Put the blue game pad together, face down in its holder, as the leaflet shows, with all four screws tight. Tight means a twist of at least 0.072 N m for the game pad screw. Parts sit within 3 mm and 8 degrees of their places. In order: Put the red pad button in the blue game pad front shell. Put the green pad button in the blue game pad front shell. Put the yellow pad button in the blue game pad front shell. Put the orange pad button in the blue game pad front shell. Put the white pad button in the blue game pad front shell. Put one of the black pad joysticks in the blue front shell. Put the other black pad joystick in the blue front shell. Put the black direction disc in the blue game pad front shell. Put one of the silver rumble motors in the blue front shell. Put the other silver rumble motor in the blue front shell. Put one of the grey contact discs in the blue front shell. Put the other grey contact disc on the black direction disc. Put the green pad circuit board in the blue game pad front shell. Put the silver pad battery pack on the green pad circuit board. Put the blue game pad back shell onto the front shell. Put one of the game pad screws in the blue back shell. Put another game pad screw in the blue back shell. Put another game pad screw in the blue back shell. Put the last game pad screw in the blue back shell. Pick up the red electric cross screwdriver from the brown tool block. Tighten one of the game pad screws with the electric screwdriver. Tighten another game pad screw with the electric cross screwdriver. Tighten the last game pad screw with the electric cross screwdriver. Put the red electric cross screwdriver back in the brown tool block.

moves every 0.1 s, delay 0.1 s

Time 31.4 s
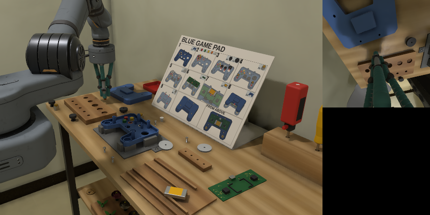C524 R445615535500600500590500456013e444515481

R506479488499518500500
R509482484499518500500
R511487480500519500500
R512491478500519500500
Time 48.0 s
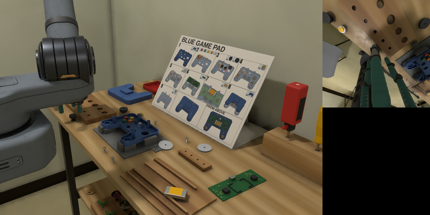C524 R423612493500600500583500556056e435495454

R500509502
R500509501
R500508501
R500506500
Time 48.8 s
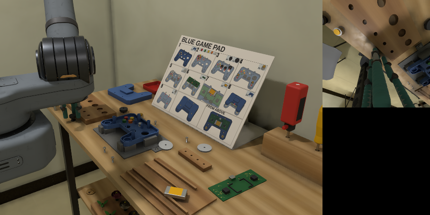C524 R423618493500600500583500555032e434498457

hold
hold
R500500500499500500495
hold
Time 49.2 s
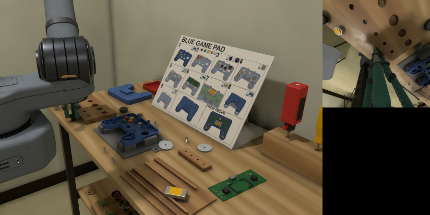C524 R423618493500600501583500556024e434498457

R500500500500500500500
hold
hold
R500488500
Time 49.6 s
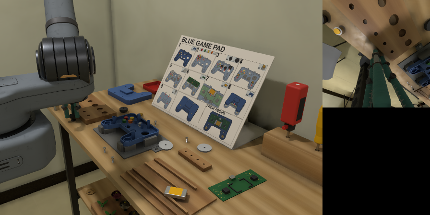C524 R423618493500600500583500556024e434498457

R501475499
R509466494
R519465489
R531473483
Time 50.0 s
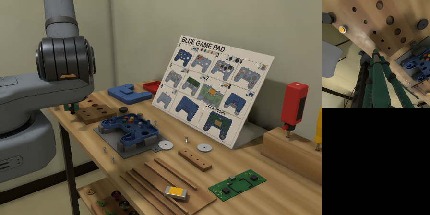C524 R424609492500600501582499557024e437492452

R539483479
R543492477
R544497476
R545500475
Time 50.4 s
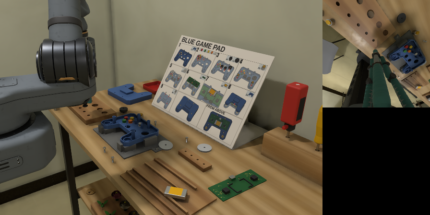C524 R439600484500600501582500557024e447486440

R545500476
R544500476
R544501476
R545502476
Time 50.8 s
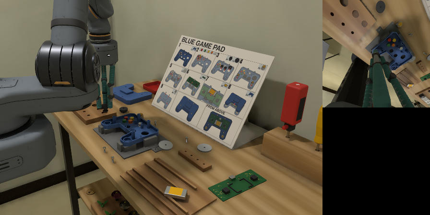C524 R458600474500600500582500557024e457484431

R543504477
R535511481499500498500e517507491
R525518487
R513520493
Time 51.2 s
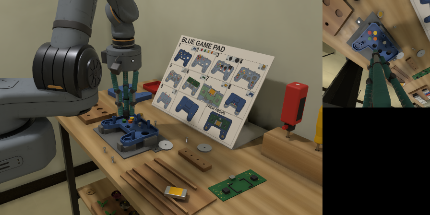C524 R477604463501600499582500557024e467486426

R504517498
R500510500
hold
hold
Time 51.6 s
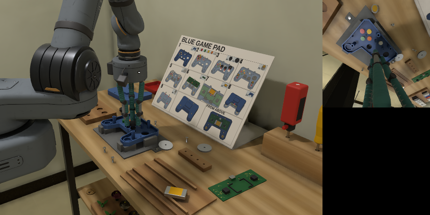C524 R479610462501600499582499557024e468488428

hold
hold
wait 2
R500502501500501501500
R501504501
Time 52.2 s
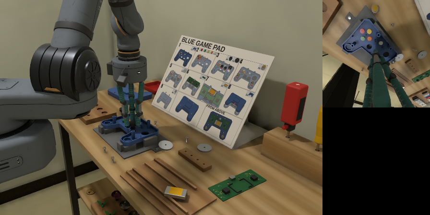C524 R479610462501600499582499557024e468488428

R501506501
R500506501
R500506500
R500506500
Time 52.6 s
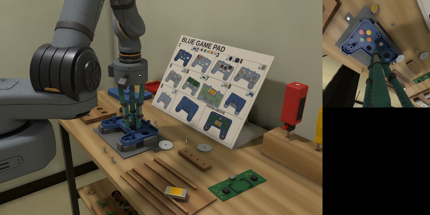C524 R479612462500600499583500556024e469489430

hold
hold
hold
R500500500500500500510
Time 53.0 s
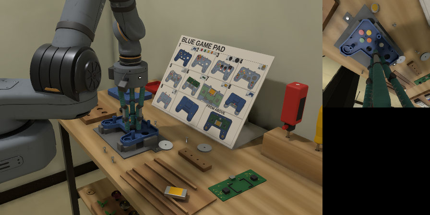C524 R479613462500600499583500556024e469490430

R500500500500500500505
hold
hold
hold
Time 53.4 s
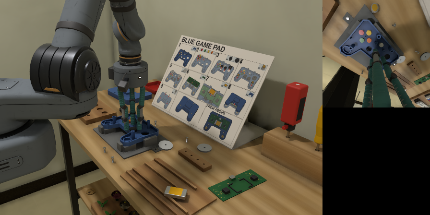C524 R479613462500600499583500556029e469490430

hold
R500488500
R497478502500500500529
R483478512
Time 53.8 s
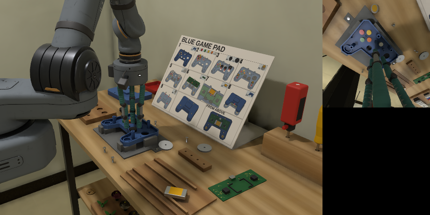C524 R479609463500600500583500556030e468488428

R467484523
R456491532
R454496533
R454499533
